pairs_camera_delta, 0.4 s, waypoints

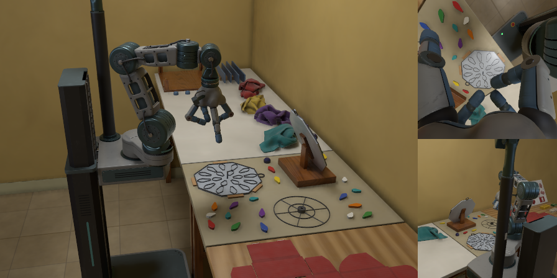R 1 -37 1590, -1 90 43, -27 -42 87, 120, tips 0 -118 143, 21 0 125, 0 21 125, -20 0 125. Base. Camera 884, 0 -91 -42

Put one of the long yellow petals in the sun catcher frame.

position x=+47 y=+16 z=+99 rotation rx=+1.8 ry=-13.0 rz=-3.6 grip=+7 thumb thumb_x=+0 thumb_y=-8 thumb_z=-7 index index_x=+0 index_y=+0 index_z=+0 middle middle_x=+0 middle_y=+0 middle_z=+0 ring ring_x=+0 ring_y=+0 ring_z=+0 | base forward=+0 left=+0 turn_left=+0.0
